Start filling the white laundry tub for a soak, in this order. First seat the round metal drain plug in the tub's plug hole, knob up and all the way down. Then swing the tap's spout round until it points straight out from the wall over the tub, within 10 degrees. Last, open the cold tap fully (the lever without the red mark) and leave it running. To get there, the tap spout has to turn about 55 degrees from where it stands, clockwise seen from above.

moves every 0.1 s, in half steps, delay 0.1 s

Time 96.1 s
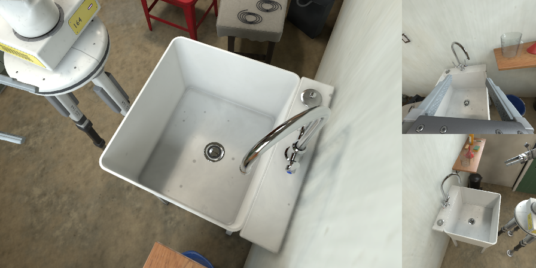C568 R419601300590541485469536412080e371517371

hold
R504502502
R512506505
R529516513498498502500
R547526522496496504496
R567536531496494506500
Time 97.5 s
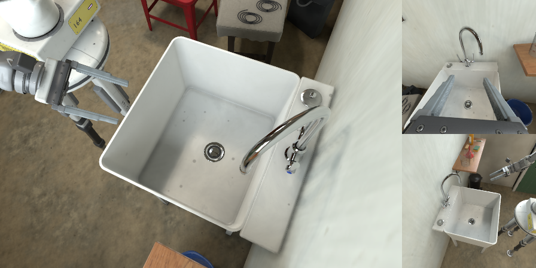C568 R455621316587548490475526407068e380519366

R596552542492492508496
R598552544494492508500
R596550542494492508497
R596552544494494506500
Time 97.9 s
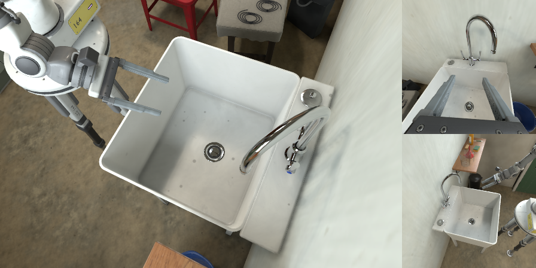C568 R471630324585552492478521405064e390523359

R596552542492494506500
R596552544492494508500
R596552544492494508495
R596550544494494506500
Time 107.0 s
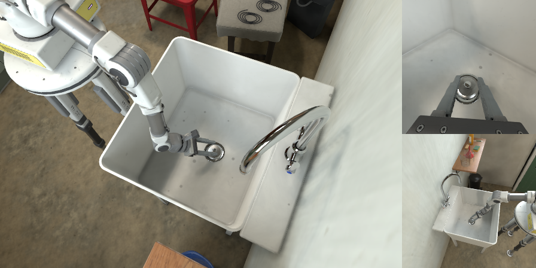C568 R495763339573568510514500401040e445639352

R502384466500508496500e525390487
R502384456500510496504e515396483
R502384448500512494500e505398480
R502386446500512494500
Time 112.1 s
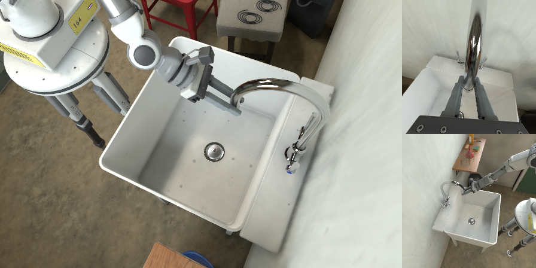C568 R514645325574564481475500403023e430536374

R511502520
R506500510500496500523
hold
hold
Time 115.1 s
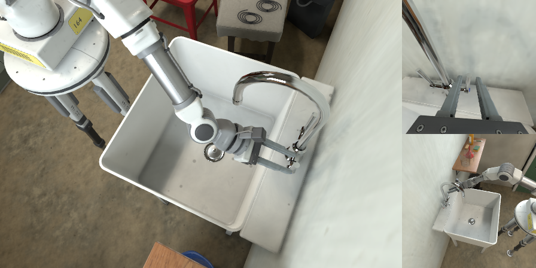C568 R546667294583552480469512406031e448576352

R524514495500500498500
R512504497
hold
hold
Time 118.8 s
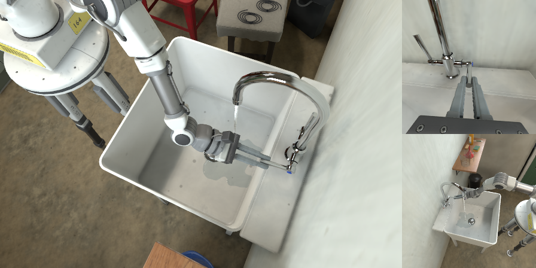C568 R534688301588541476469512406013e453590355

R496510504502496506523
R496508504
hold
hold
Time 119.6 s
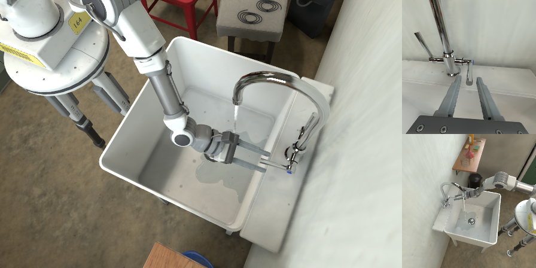C568 R534688302587543478470512405036e453589354

R450474510500500502517
R436456507498498506500
R428444501497498514513
R425432487495498520500
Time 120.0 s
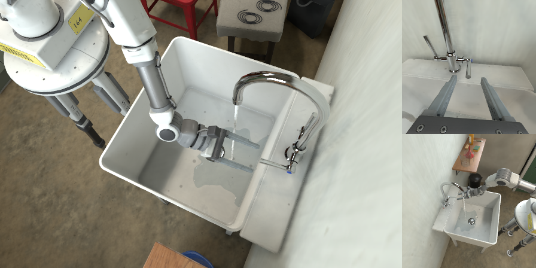C568 R525683303587544478470512405057e452581355

R433426481495496526508
R443432475495496524500
R453442478495498522500
R467462483497500516500
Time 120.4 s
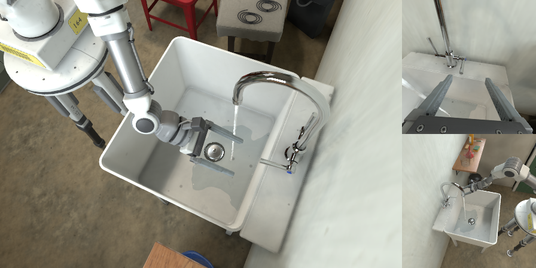C568 R511669300579557477471503404078e445562358

R480474491498500510500e486472511
hold
hold
R500500500
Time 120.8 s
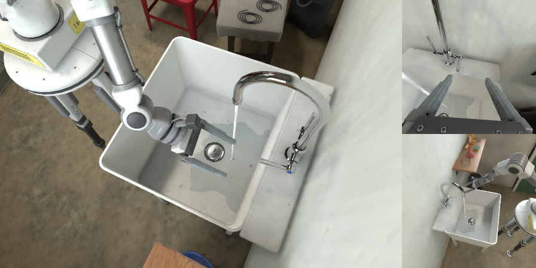C568 R507664298576561477470500404078e441556359

hold
hold
hold
hold
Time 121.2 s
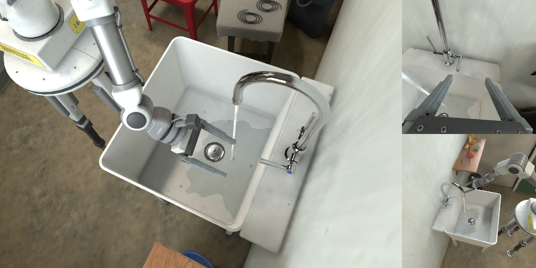C568 R507664298576561477470500404078e441556359

hold
hold
hold
hold
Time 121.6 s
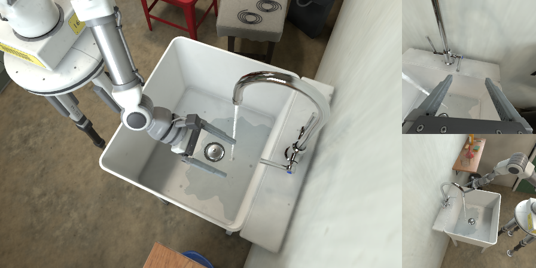C568 R507664298576561477470500404078e441556359

hold
hold
hold
hold
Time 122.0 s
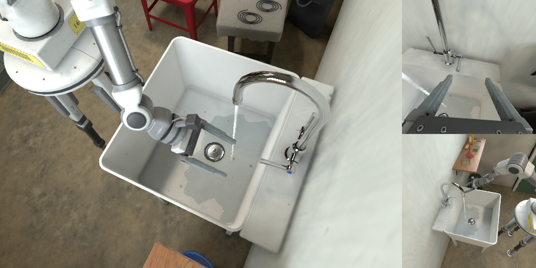C568 R507664298576561477470500404078e441556359

hold
hold
hold
hold
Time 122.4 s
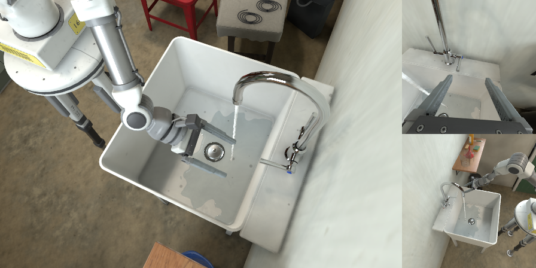C568 R507664298576561477470500404078e441556359

hold
hold
hold
hold
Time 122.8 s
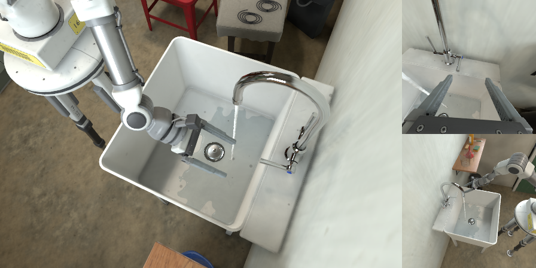C568 R507664298576561477470500404078e441556359

hold
hold
hold
hold
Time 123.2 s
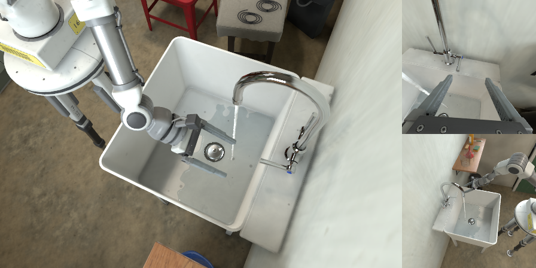C568 R507664298576561477470500404078e441556359

hold
hold
hold
hold
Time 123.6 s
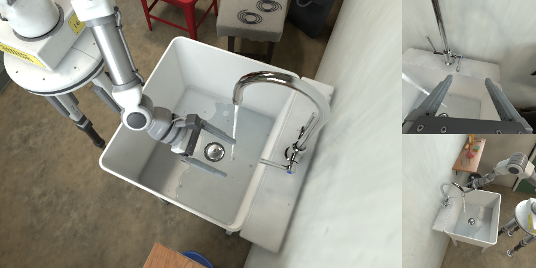C568 R507664298576561477470500404078e441556359

hold
hold
hold
hold
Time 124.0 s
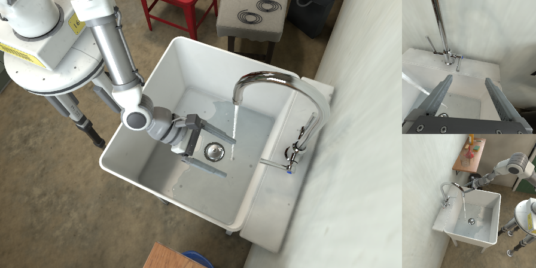C568 R507664298576561477470500404078e441556359

hold
hold
hold
hold
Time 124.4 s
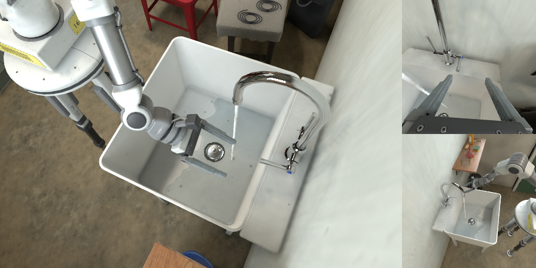C568 R507664298576561477470500404078e441556359

hold
hold
hold
hold
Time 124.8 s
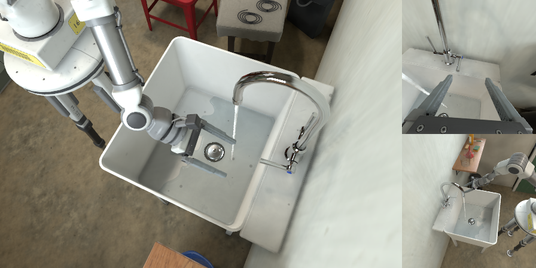C568 R507664298576561477470500404078e441556359

hold
hold
hold
hold
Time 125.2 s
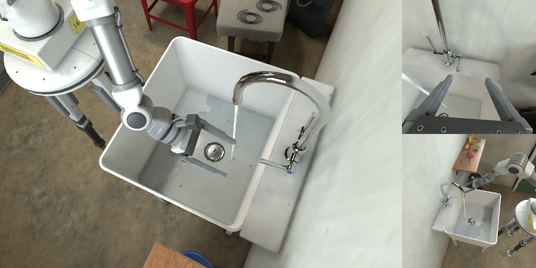C568 R507664298576561477470500404078e441556359

hold
hold
hold
hold
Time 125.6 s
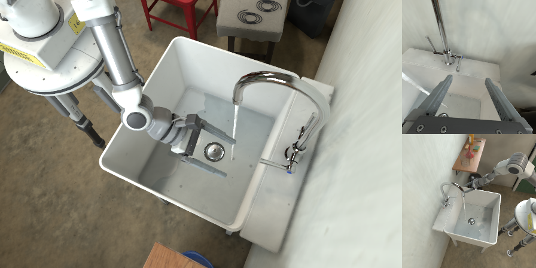C568 R507664298576561477470500404078e441556359

done
